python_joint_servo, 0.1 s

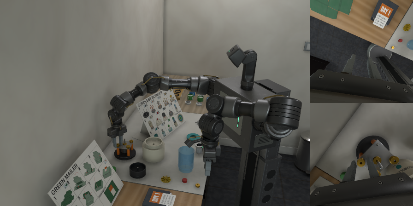R joints 97 25 -127 55 -65 24 12, 654 -366 93, 0 0 -100, -93 -36 0, 31. L joints 139 42 -123 121 -74 31 -44, 441 311 326, 0 0 -100, -44 -90 0, 35. Torso joints 740. Base. Camera 1005 1190 1092, -32 -85 -42, -93 36 0
right.servo_j([1.691, 0.435, -2.209, 0.955, -1.135, 0.422, 0.214])
right.gripper.move(0.031)
left.servo_j([2.423, 0.730, -2.152, 2.105, -1.297, 0.537, -0.760])
left.gripper.move(0.035)
torso.move(0.740)
base.move(0.000, 0.000, 0.000)

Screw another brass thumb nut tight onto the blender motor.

right.servo_j([1.697, 0.432, -2.222, 0.958, -1.128, 0.430, -0.307])
left.servo_j([2.425, 0.731, -2.152, 2.104, -1.298, 0.538, -0.762])
base.move(0.000, 0.000, 0.001)
